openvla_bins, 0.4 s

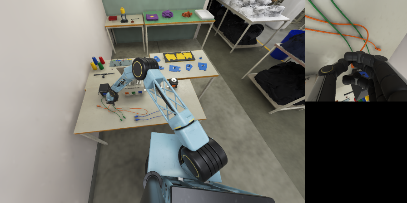R -462 -4 1129, -45 37 81, -87 1 -49, 2, tips 0 -26 180, 30 -18 148, 0 0 168, -30 -22 139. Base. Camera 1041, 0 -53 -85

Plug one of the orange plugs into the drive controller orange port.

168 124 131 107 96 202 0 128 128 128 128 128 128 128 128 128 128 128 128 128 128 128
